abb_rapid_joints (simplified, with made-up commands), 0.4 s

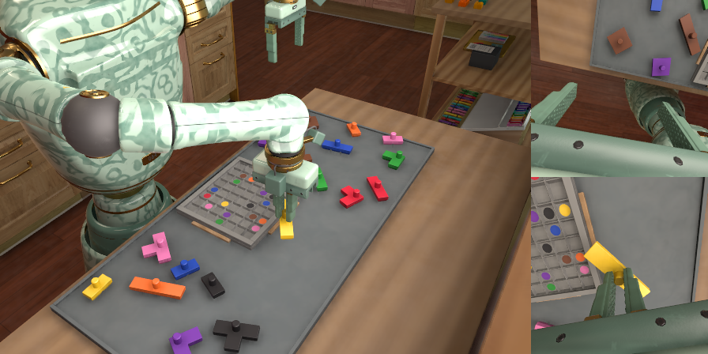R joints 108 9 -106 72 -107 93 -61, 570 -35 888, 0 0 -100, 100 7 0, 13. L joints 118 87 -81 137 159 -135 103, 321 351 1022, 0 0 -100, 0 -100 0, 110. Torso joints 247. Base. Camera 929 -578 1491, -47 63 -62, 82 57 -3
T_ROB_R: MoveAbsJ [108.2,9.5,-106.2,71.8,-107.1,93.0,-61.3], v10, fine, tool0;
T_ROB_R: g_MoveTo 12.6;
T_ROB_L: MoveAbsJ [117.9,87.5,-81.3,137.3,159.4,-134.6,102.8], v10, fine, tool0;
T_ROB_L: g_MoveTo 110.0;
Set_torso [247.5];
Set_base [0.0,0.0,0.0];

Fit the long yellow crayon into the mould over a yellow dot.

T_ROB_R: MoveAbsJ [105.9,0.3,-102.8,74.0,-110.8,94.6,-21.3], v300, fine, tool0;
T_ROB_R: g_MoveTo 10.0;
T_ROB_L: MoveAbsJ [117.9,87.4,-81.3,137.4,159.3,-134.5,102.8], v10, fine, tool0;
Set_base [0.0,-0.1,0.0];
